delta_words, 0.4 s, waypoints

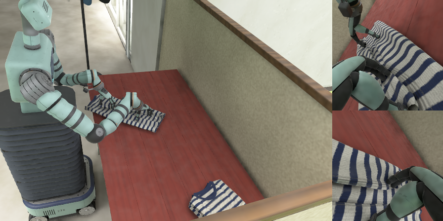R -24 1003 1130, 0 100 0, 79 0 62, 76, tips 13 -5 105, 18 82 106, 4 84 105. L -252 998 1198, 0 100 0, -96 0 27, 60, tips 13 -2 104, 18 -75 105, 3 -76 106. Base. Camera 1818, 7 64 77, 99 -11 0

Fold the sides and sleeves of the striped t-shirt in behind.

R right 5 down 1 away 15 ccw 6 close 17t500512501i500494501m500496501 L left 1 near 11 ccw 6 close 1t500499500i500500500m501500500
